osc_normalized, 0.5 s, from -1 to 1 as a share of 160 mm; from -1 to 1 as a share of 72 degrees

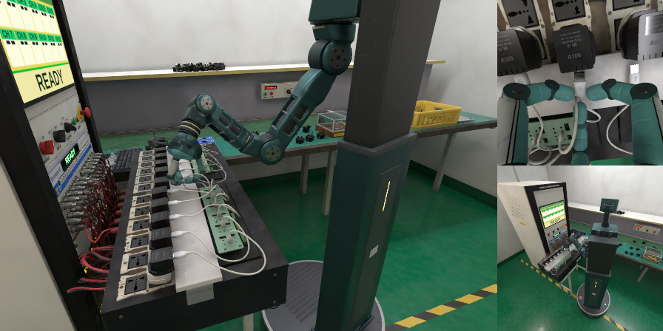R 224 469 160, 8 18 -98, 52 -85 -11, 17, tips 0 -17 137, 15 9 137, -13 8 136. Base. Camera -482 729 540, 74 -54 -41, -60 -80 -2

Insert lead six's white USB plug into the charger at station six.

[0.000, 0.022, -0.009, 0.002, -0.006, 0.000, 0.81, 0.000, 0.000, 0.000, 0.000, 0.000, 0.000, 0.000, 0.000, 0.000, 0.000, 0.000, 0.000]
